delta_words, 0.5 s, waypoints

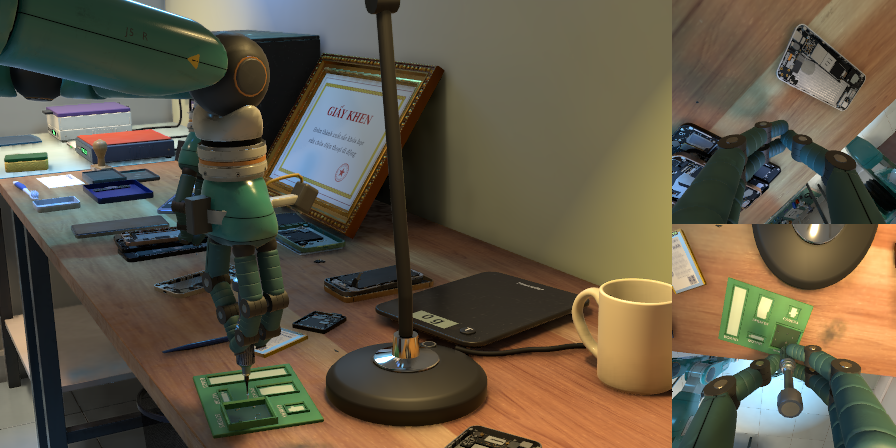R -93 303 800, 0 100 0, 60 0 -80, 4, tips 0 -11 144, 12 11 146, -12 11 146. L -223 342 1312, -20 95 -24, -34 -29 -89, 0, tips 0 5 145, 12 -3 147, -12 -5 146. Base. Camera 391, -1 25 97, 100 2 0

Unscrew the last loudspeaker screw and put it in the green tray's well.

R left 2 down 13 close 4t500520489i500483492m500483492 L right 0t500498500i500502499m500501499 B500500500
